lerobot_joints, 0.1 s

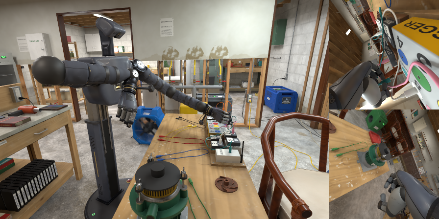R joints 106 54 -108 135 69 -114 110, 396 -291 252, -22 -26 -94, 75 -66 0, 7, tips 18 31 107, 18 64 108, 7 43 74, -10 40 66, -21 39 60. L joints 37 41 -50 77 -15 -7 -10, 731 278 122, 91 32 -26, -34 94 -3, 1, tips 18 -35 106, 19 -56 108, 6 -45 63, -10 -43 56, -22 -42 51. Torso joints 737. Base. Camera 873 -814 532, -47 83 -30, 88 48 -3
{"right_j1.pos": 106.5, "right_j2.pos": 53.5, "right_j3.pos": -107.5, "right_j4.pos": 134.5, "right_j5.pos": 69.4, "right_j6.pos": -113.9, "right_j7.pos": 110.5, "right_grip.pos": 8, "right_thumb_x.pos": 17.8, "right_thumb_y.pos": 31.1, "right_thumb_z.pos": 106.5, "right_index_x.pos": 17.7, "right_index_y.pos": 63.5, "right_index_z.pos": 107.7, "right_middle_x.pos": 6.6, "right_middle_y.pos": 43.2, "right_middle_z.pos": 74.4, "right_ring_x.pos": -9.8, "right_ring_y.pos": 40.1, "right_ring_z.pos": 65.9, "right_little_x.pos": -21.3, "right_little_y.pos": 38.8, "right_little_z.pos": 59.8, "left_j1.pos": 37.3, "left_j2.pos": 41.0, "left_j3.pos": -50.0, "left_j4.pos": 77.2, "left_j5.pos": -14.7, "left_j6.pos": -6.8, "left_j7.pos": -9.7, "left_grip.pos": 1, "left_thumb_x.pos": 17.6, "left_thumb_y.pos": -34.9, "left_thumb_z.pos": 106.3, "left_index_x.pos": 18.6, "left_index_y.pos": -56.1, "left_index_z.pos": 108.4, "left_middle_x.pos": 6.2, "left_middle_y.pos": -44.6, "left_middle_z.pos": 62.6, "left_ring_x.pos": -10.4, "left_ring_y.pos": -42.6, "left_ring_z.pos": 55.8, "left_little_x.pos": -21.9, "left_little_y.pos": -42.1, "left_little_z.pos": 50.8, "t1.pos": 737.1, "forward.pos": 0.0, "left.pos": 0.0, "turn_left.pos": 0.0}

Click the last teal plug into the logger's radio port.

{"right_j1.pos": 106.5, "right_j2.pos": 53.5, "right_j3.pos": -107.5, "right_j4.pos": 134.5, "right_j5.pos": 69.4, "right_j6.pos": -113.9, "right_j7.pos": 110.5, "right_grip.pos": 8, "right_thumb_x.pos": 17.8, "right_thumb_y.pos": 30.3, "right_thumb_z.pos": 106.5, "right_index_x.pos": 17.4, "right_index_y.pos": 63.8, "right_index_z.pos": 107.7, "right_middle_x.pos": 6.6, "right_middle_y.pos": 43.3, "right_middle_z.pos": 74.6, "right_ring_x.pos": -9.8, "right_ring_y.pos": 40.0, "right_ring_z.pos": 65.7, "right_little_x.pos": -20.6, "right_little_y.pos": 38.9, "right_little_z.pos": 59.2, "left_j1.pos": 36.4, "left_j2.pos": 39.3, "left_j3.pos": -48.4, "left_j4.pos": 74.8, "left_j5.pos": -16.0, "left_j6.pos": -5.1, "left_j7.pos": -10.2, "left_grip.pos": 0, "left_thumb_x.pos": 18.6, "left_thumb_y.pos": -42.4, "left_thumb_z.pos": 102.8, "left_index_x.pos": 19.6, "left_index_y.pos": -48.8, "left_index_z.pos": 104.7, "left_middle_x.pos": 6.2, "left_middle_y.pos": -44.4, "left_middle_z.pos": 63.3, "left_ring_x.pos": -10.6, "left_ring_y.pos": -42.2, "left_ring_z.pos": 56.0, "left_little_x.pos": -21.2, "left_little_y.pos": -41.3, "left_little_z.pos": 51.4, "t1.pos": 737.1, "forward.pos": 0.0, "left.pos": 0.0, "turn_left.pos": 0.0}
